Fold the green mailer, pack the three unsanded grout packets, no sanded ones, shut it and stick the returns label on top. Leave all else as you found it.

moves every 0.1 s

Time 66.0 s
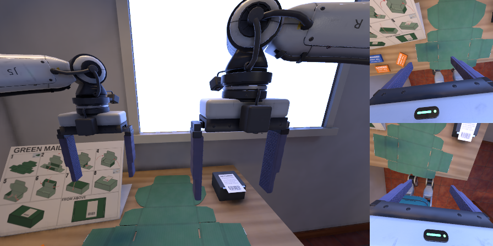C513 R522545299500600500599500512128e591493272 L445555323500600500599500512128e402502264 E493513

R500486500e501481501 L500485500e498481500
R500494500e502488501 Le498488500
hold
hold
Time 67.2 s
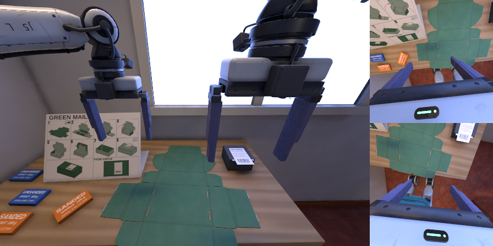C529 R531541297500600500600500499128e597486262 L458550330500600500600500499128e407496276 E500530

E538586
E524553
hold
hold
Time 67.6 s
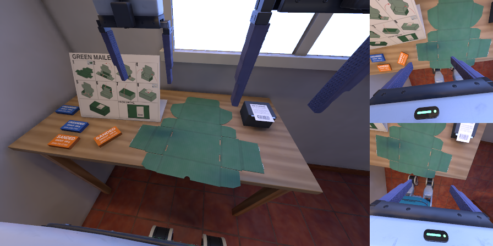C546 R540534295500600500599500487128e600480252 L471543337500600500599500486128e414489291 E508547

hold
hold
hold
hold
R497523503500501500485 L504520493500501500485
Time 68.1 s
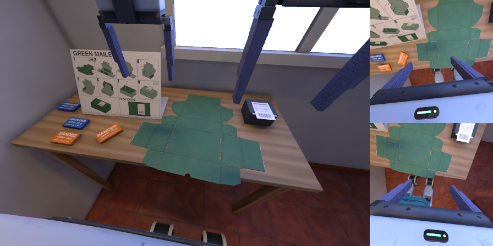C547 R540535295500600501599500486128e600480252 L472544337500600500599500486128e414489291 E508547

R494545506500502500471e503510511 L507540485500502500470
R493554507e501511514 L508548483
R492552506500501500460e499511516 L508546483500502500468
R492552506500502500500e497512517 L508546482
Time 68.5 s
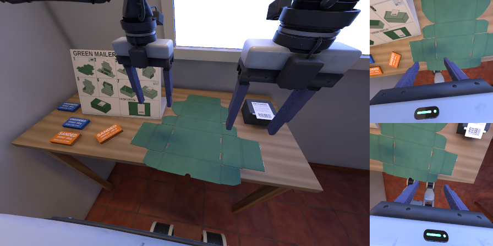C547 R537558298500600500599500483085e601484258 L476565330499600500599501483084e411494293 E508547

R493553507500502500485e496513518 L508546483500502499485
R493552507500502500500e495514520 L508547483
R493552507501502500486e493515521 L508546483500502500485
R493552507e491516521 L508546483500502500500
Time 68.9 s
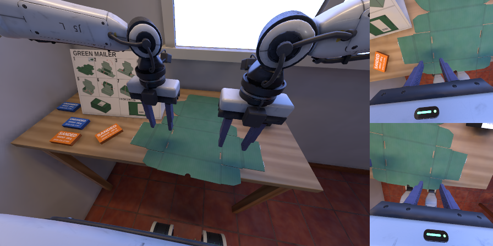C547 R534581301501600500598499480055e598491267 L479585322500600500598501480054e411499296 E508547

R493552506500501501487e489517522 L508546483500502499488
R493551506500502501500 L507544484
R493547506 L507540486500501500500
R496536504501501500500 L504531491500501500500
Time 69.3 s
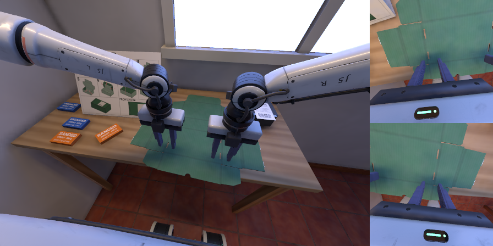C547 R531603304500600499598500478042e592499277 L482604316500600500598500478041e414506301 E508547

R498524502 L501521496
R499517501 L500515499
R500515500500500500497 L500513500e503504502
R501509500e497502502 L500508500e503501501
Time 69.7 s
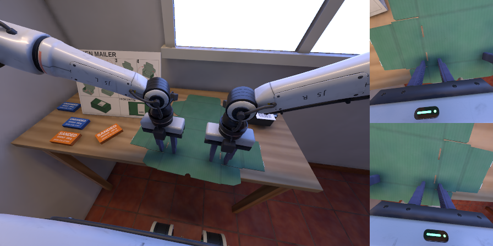C547 R531609304500600500598500478042e590503280 L482609315500600501598500478041e416509303 E508547

hold
R501505500500500500500
L500504500
R501505500
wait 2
